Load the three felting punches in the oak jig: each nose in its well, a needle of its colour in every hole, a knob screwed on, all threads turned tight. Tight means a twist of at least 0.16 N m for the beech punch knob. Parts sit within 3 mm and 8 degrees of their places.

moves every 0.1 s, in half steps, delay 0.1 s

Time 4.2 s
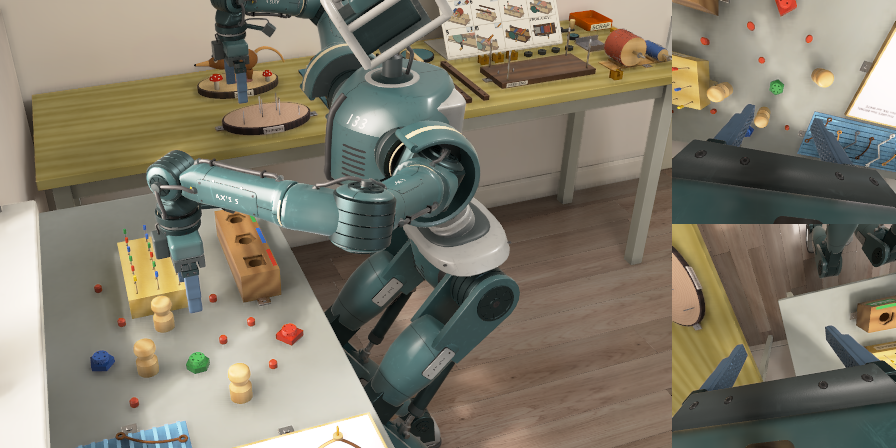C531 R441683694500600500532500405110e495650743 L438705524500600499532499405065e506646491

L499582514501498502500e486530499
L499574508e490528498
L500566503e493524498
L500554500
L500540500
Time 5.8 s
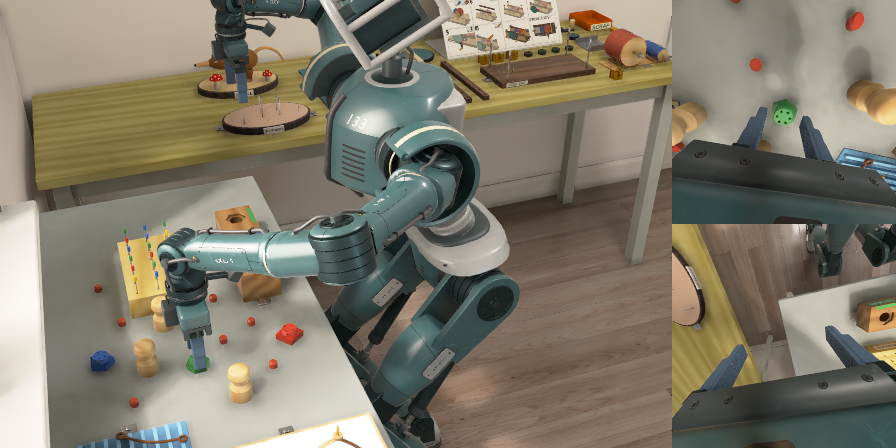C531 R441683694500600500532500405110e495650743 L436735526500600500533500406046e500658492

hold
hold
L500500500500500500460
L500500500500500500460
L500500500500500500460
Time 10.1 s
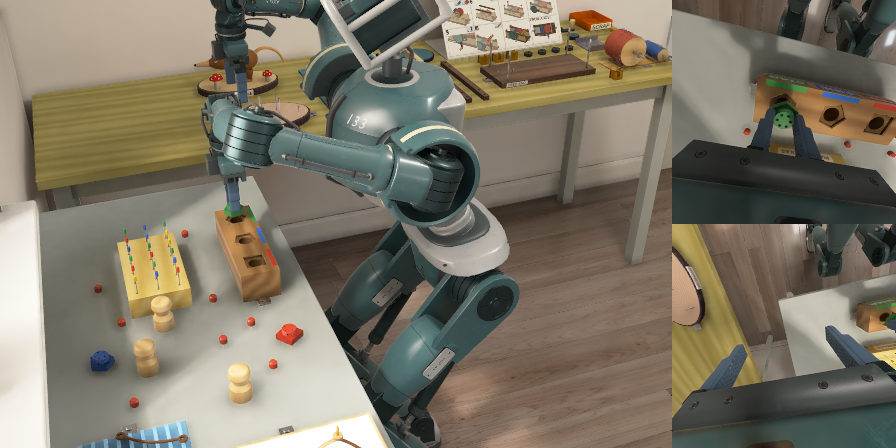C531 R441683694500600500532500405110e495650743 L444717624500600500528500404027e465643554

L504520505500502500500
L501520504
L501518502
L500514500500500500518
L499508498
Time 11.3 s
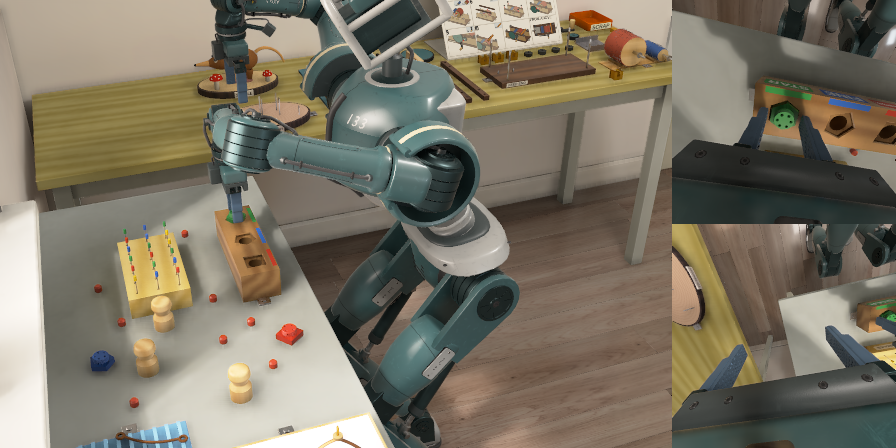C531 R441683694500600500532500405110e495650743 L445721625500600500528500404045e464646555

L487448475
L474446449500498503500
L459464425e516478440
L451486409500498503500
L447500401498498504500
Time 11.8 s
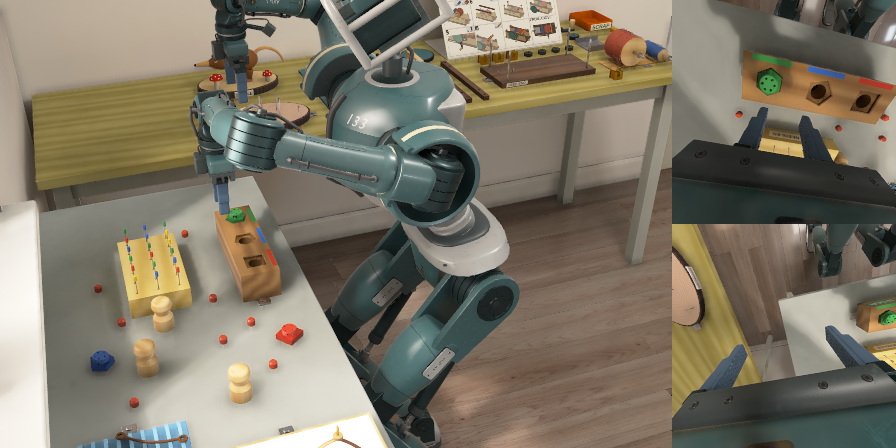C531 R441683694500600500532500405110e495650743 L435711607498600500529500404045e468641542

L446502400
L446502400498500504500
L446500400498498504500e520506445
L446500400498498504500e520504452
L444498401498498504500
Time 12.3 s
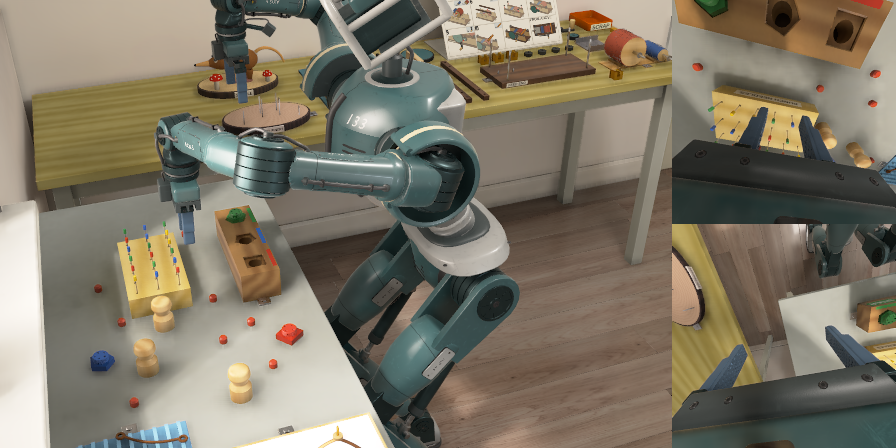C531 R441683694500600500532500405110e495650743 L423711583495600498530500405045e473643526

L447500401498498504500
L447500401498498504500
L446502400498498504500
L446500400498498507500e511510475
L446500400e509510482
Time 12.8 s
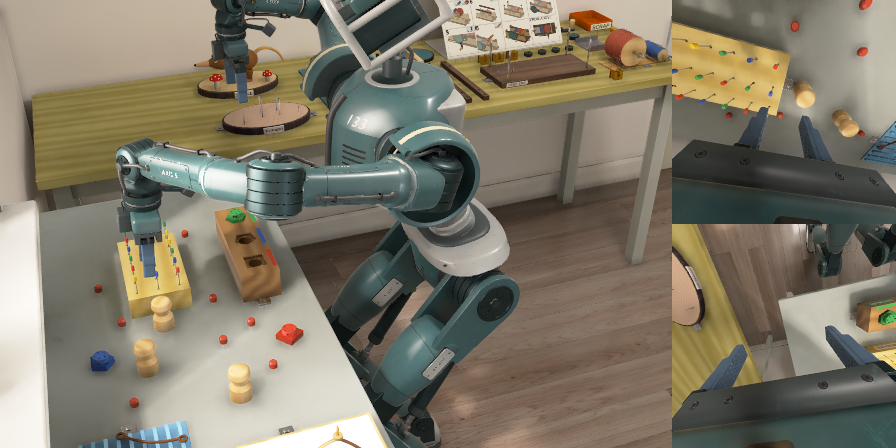C531 R441683694500600500532500405110e495650743 L408711557491600497532500405045e476647517

L447498401498498504500e502514490
L446502400498498504500e496520495
L447504404
L458522423498500504500
L471544449498500504500
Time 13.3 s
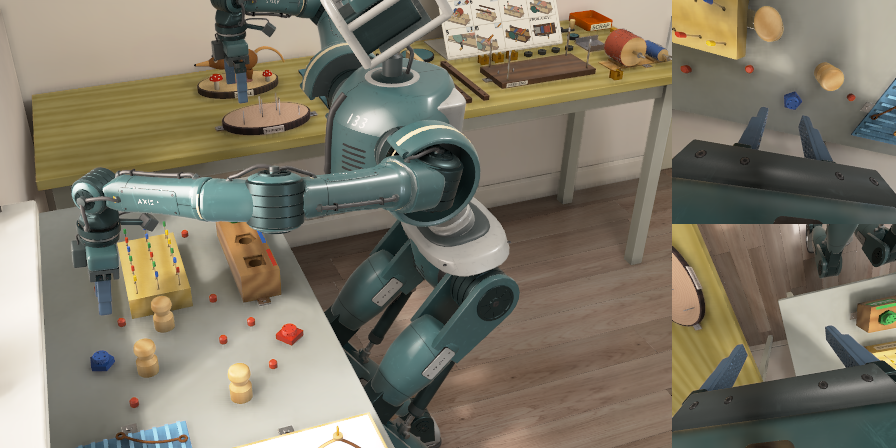C531 R441683694500600500532500405110e495649743 L394714531488599496532500405045e475653517

L485560476
L495564491
L499558498
L498544501
L500524503
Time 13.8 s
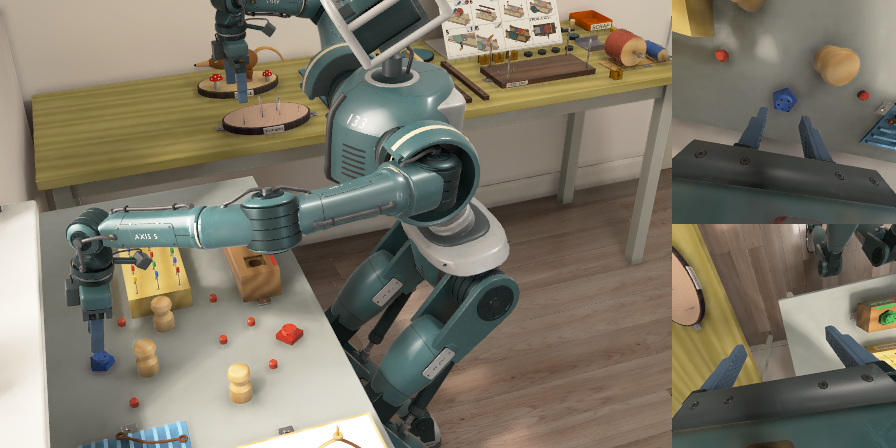C531 R441683694500600500532500405110e495650743 L393728529487599496532500405045e474661517

hold
hold
hold
L502510499
L502520499e497502503
L500526500
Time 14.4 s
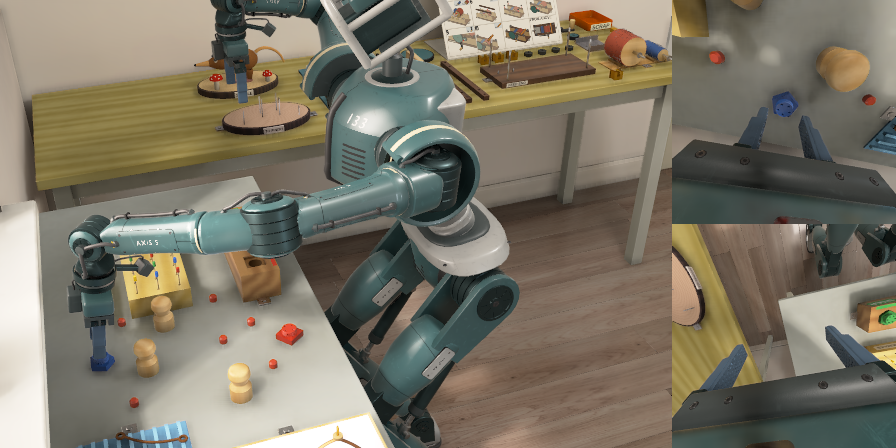C531 R441683694500600500532500405110e495649743 L393731529487599496532500405045e474662517

L498522501
L501522502
L500518500
L500510500
hold
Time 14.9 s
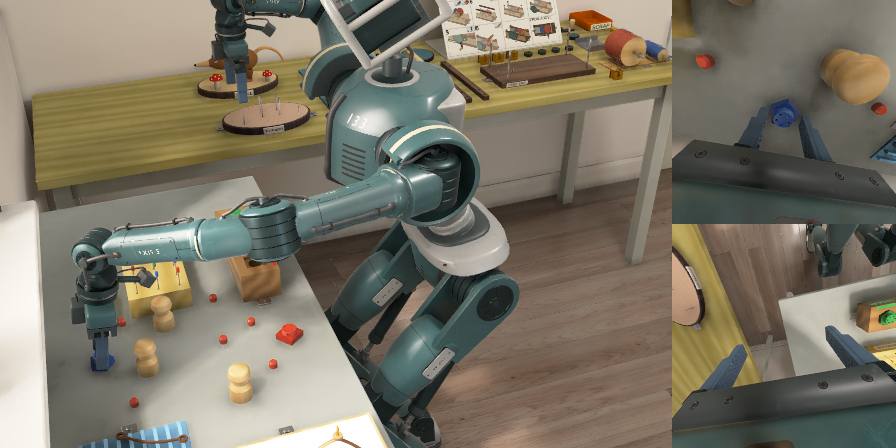C531 R441683694500600500532500405110e495649743 L393736529487599496532500405045e473665517

hold
L500500500500498500460
L500500500500498500460
L500500500500500500461
hold
hold
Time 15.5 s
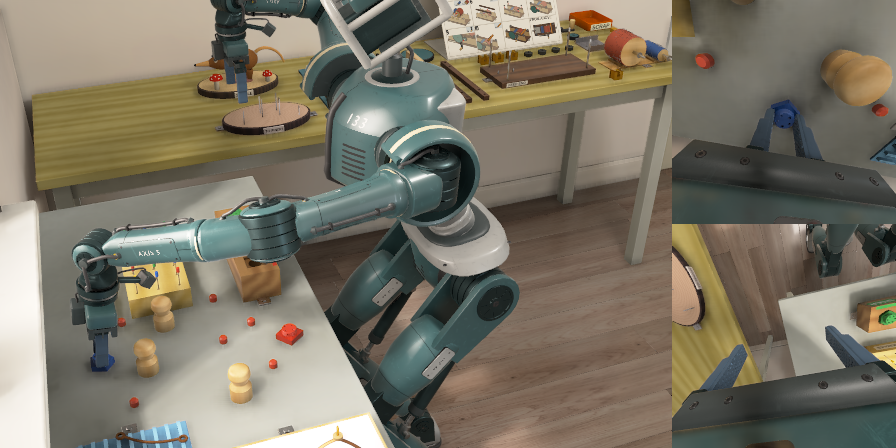C531 R441683694500600500532500405110e495649743 L393736529487599496533500406027e473665517

hold
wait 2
L500482500
L500462500
L500430500
L503408503
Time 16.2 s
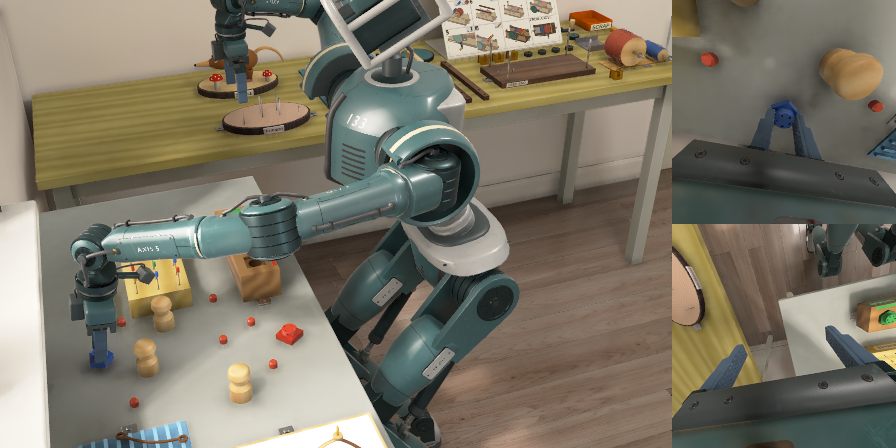C531 R441683694500600500532500405110e495649743 L393728529487599496533500406026e474661516

L507396512500502500500e509444498
L519404526e515442496
L539440551499506498500e524452485
L558474574500508500500
L568496586500510500500
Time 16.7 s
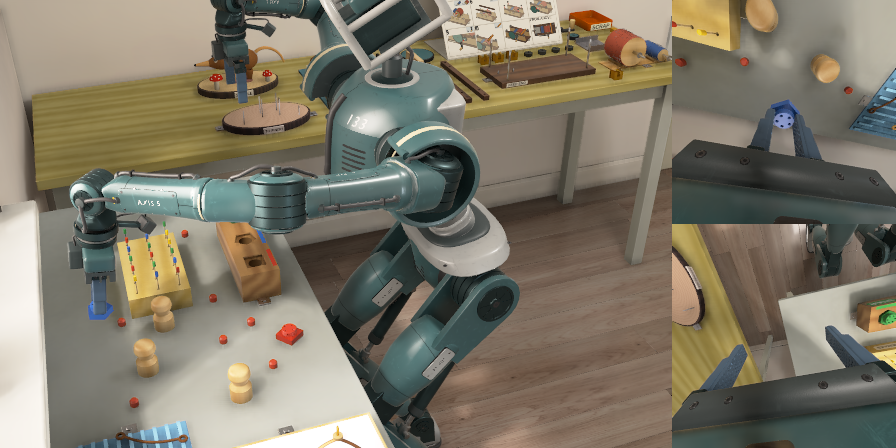C531 R441683694500600500532500405110e495650743 L399709537487599495530500405026e479648513

L568498589502510499500
L568500589502510499500e509478498
L568502589502510499500e505478503
L571502592502510499500e499480511
L568500589500510500500e496482517
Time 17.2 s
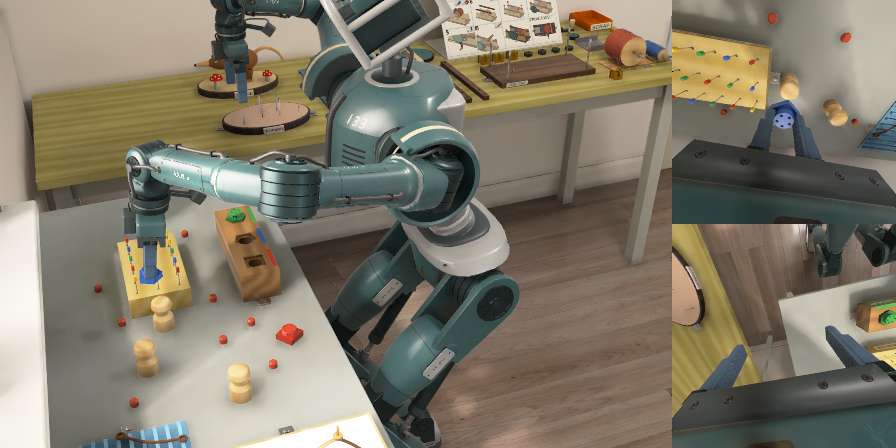C531 R441683694500600500532500405110e495650743 L417709560486599497521500402026e481643512

L567500587500510500500e491482523
L568500589502510499500e487482529
L568500589500508497500
L568500589500510500500
L567500587500510500500
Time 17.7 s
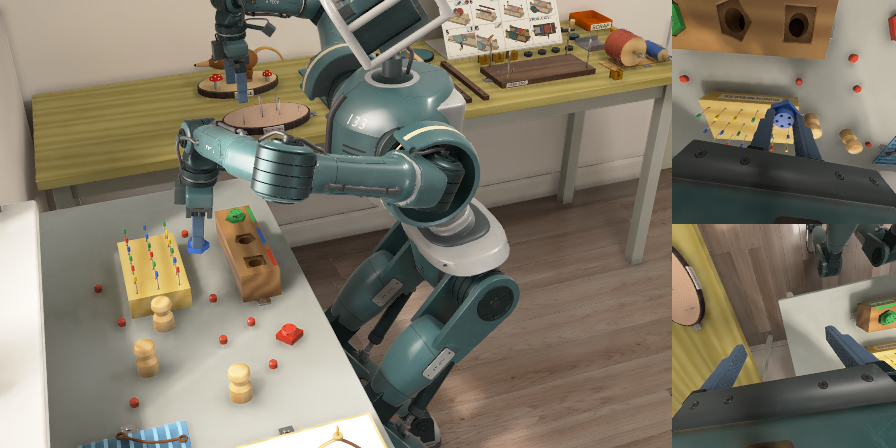C531 R441683694500600500532500405110e495650743 L435709584486599498513500401026e478638521

L567502587502510499500
L559514578502508499500
L548526564500508500500e479496551
L530534540e482504538
L514534517e487512519
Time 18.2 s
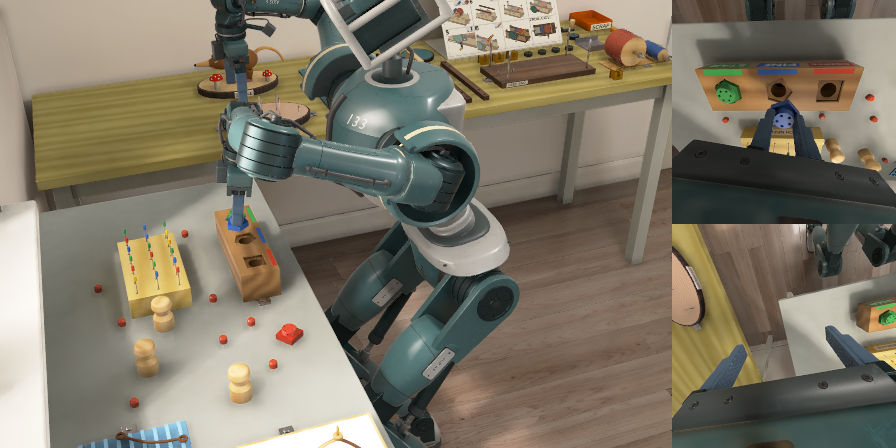C531 R441683694500600500532500405110e495650743 L451712604486599499505500400026e472636533

L504524505e494508505
hold
hold
hold
hold
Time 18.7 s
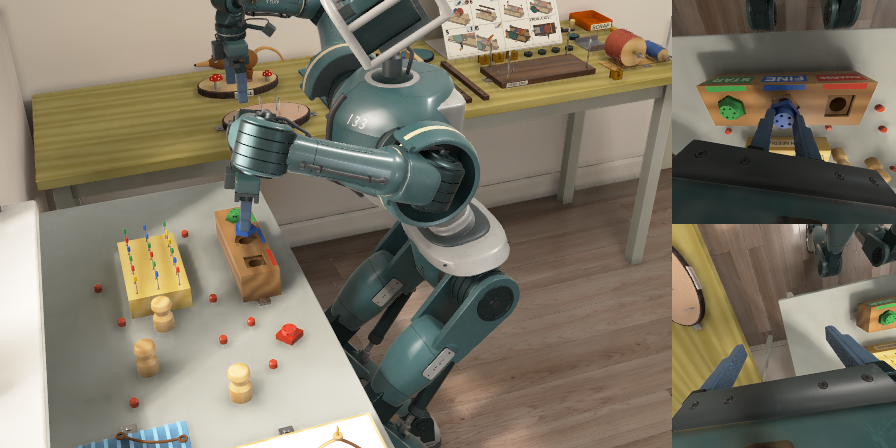C531 R441683694500600500532500405110e495650743 L452716605486599499505500400026e471638534

hold
L499508498
L499518498
L499520498
L500518500
L500516500
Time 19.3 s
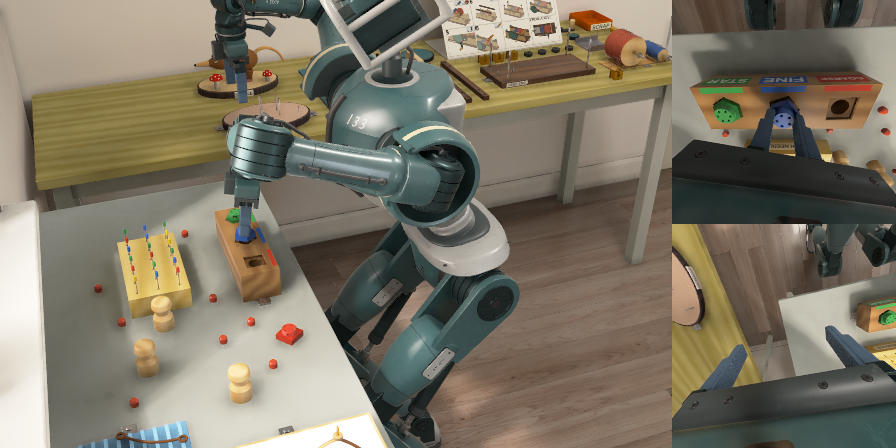C531 R441683694500600500532500405110e495650743 L451720605486599499505500400026e470639535

L500514500500500500518
L500508500
hold
hold
hold
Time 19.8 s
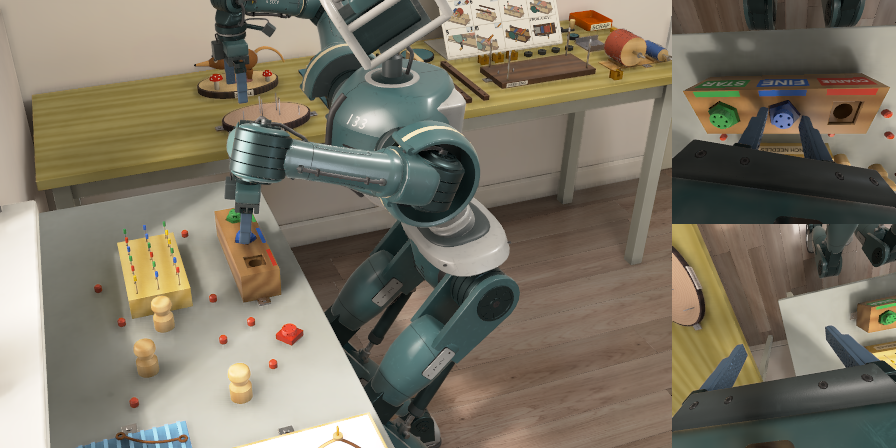C531 R441683694500600500532500405110e495650743 L451722605486599499505500400044e470641535

hold
L500486500
L500468497
L508450478502498499500
L518446456500494497500
L528464430501490494500
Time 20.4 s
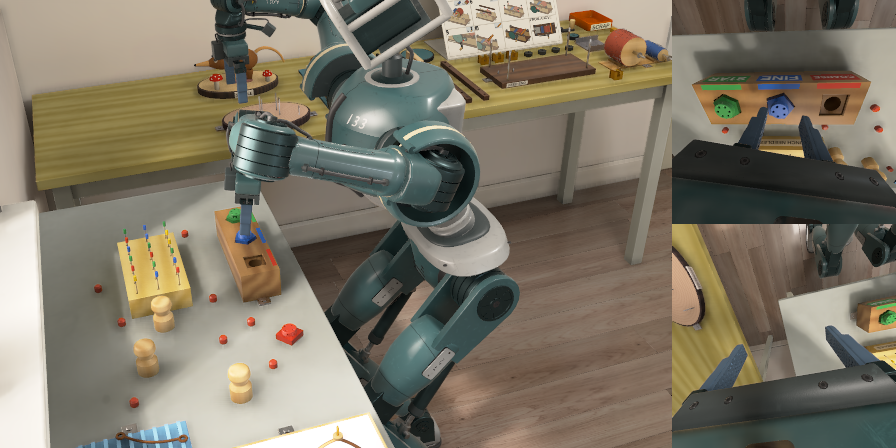C531 R441683694500600500532500405110e495650743 L454712598487599499508500400044e474636529

L536488411501488494500e551490417
L540500400502486493500e561498411
L540500400502486493500
L539500403501488492500
L539500403499488493500
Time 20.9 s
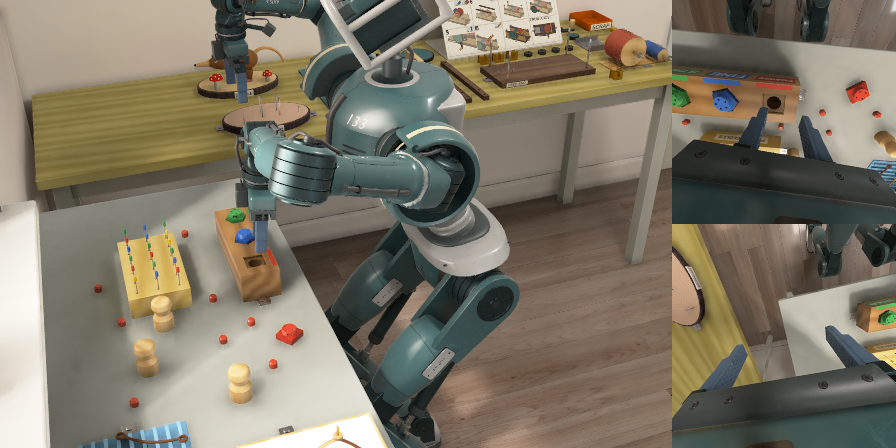C531 R441683694500600500532500405110e495650743 L464711573493600500519501402044e491637506

L539502403499486493500
L538502401501486492500e598520430
L538504404501486492500
L536508411501488494500
L527528432499490496500
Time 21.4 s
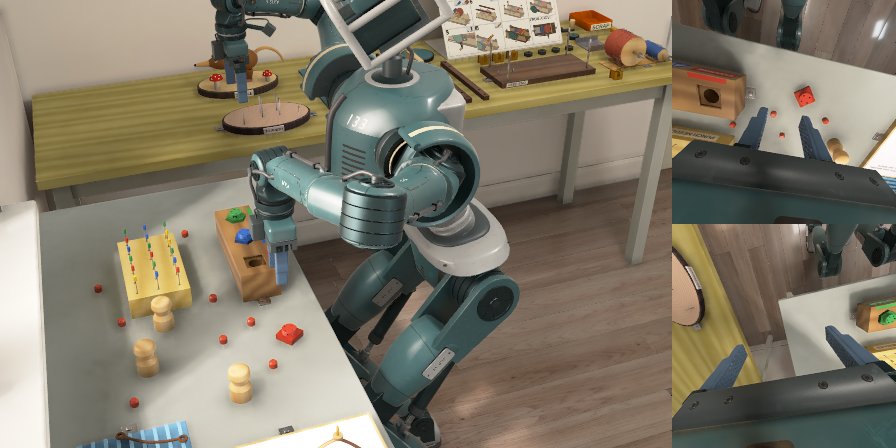C531 R441683694500600500532500405110e495650743 L473712550499600500530501405044e516644488

L517546458
L508560481499498498500
L502562493
L499554498
L498538501e487510500
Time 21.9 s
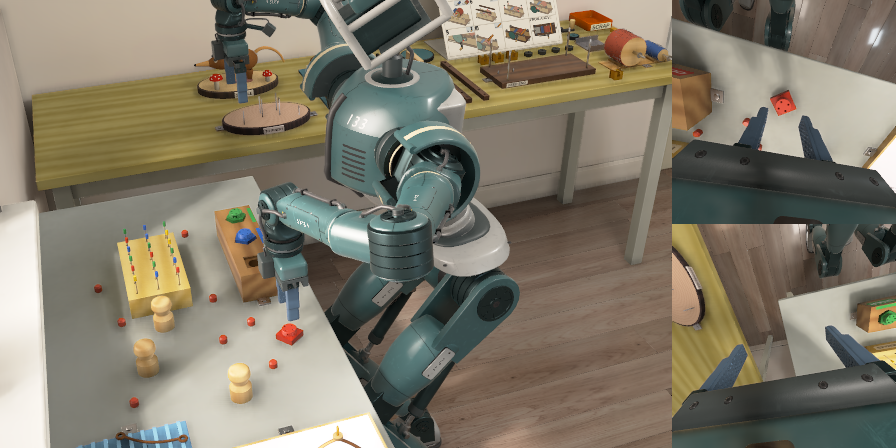C531 R441683694500600500532500405110e495650743 L475726544500600500533500406044e519653485

L498520501e491500502
hold
hold
hold
L500510500
L500520500
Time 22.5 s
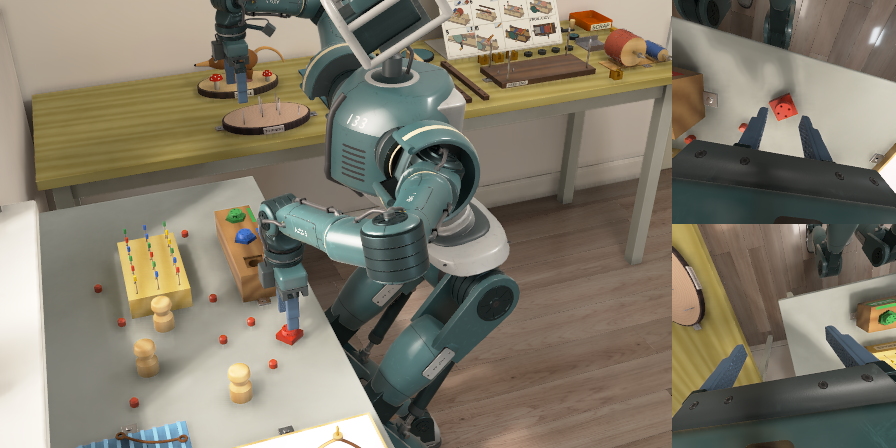C531 R441683694500600500532500405110e495650743 L475729544500600500533500406044e518653485

L500526500
L500524500
L500522500
L500518500
L500510500
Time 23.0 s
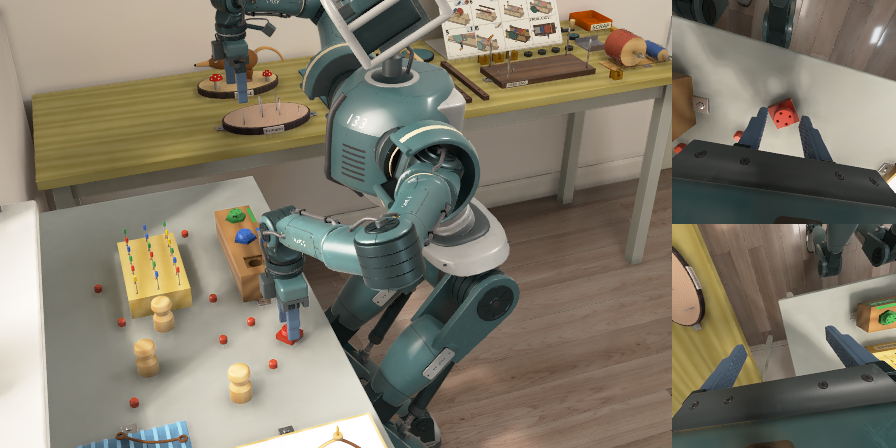C531 R441683694500600500532500405110e495650743 L475736544500600500533500405044e516656485

hold
hold
L500500500500500500460
L500500500500500500460
L500500500500500500460
L500500500500500500467
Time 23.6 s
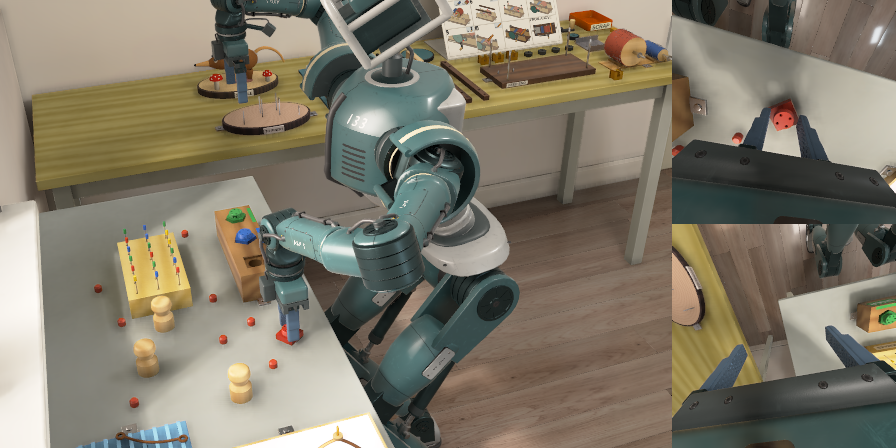C531 R441683694500600500532500405110e495650743 L475736544500600500533500405027e516656485

hold
hold
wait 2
L500486500
L500466500
L500438500
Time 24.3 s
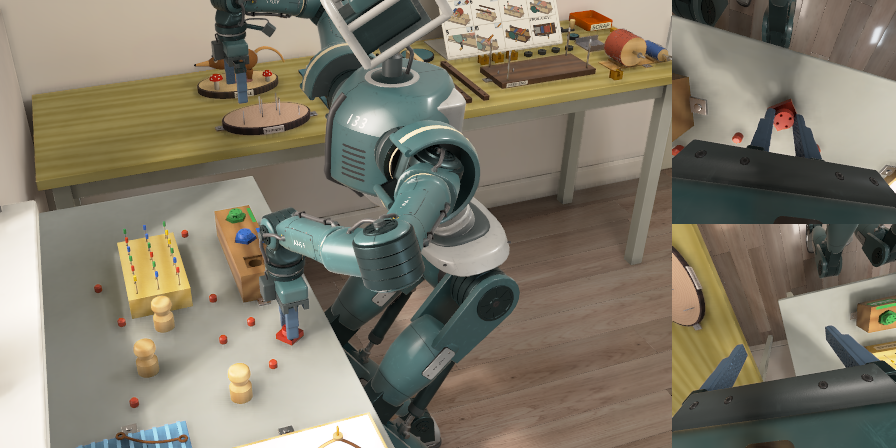C531 R441683694500600500532500405110e495650743 L475734544500600500533500406027e517655485

L498416501
L498404507500502500500e516454507
L494406515500506500500
L483432540499518498500
L473464561500530497500
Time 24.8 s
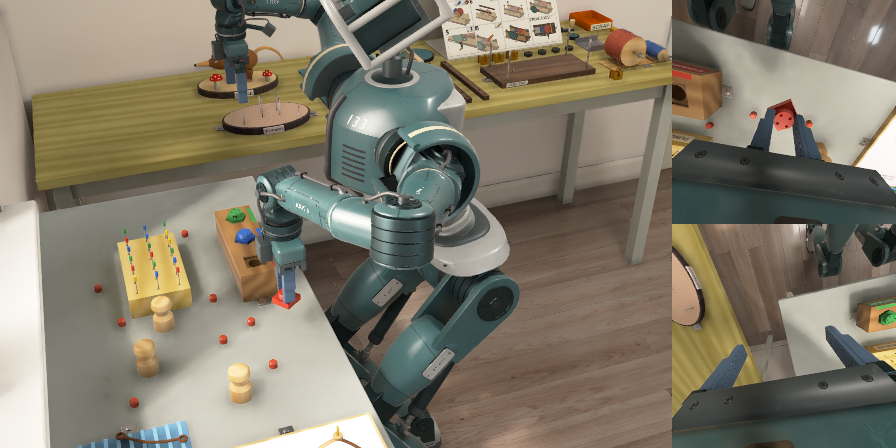C531 R441682694500600500532500405110e495650743 L473710548499600500527500404027e518644488

L467488574502536499500
L467498576501536502500
L467502576501536502500
L467500576500536500500e423482558
L467500576500534500500e429484561
